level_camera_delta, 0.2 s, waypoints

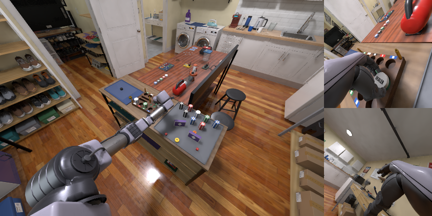R 263 569 -213, 76 47 45, 41 -88 24, 96, tips 15 -12 123, 26 105 124, 5 106 125, -16 106 122, -40 102 103. L -17 698 656, 0 100 0, 36 0 -93, 41, tips 14 -18 124, 23 -75 125, 5 -75 125, -12 -43 56, -28 -40 51. Base. Head 59 48. Camera 759, 0 75 67, 100 0 0

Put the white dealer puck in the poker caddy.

R500500500500501501500i500500500r500500500 L500506500500499500486t501489498i499506499m500505498r500501500l500500501 B500499500 E499500
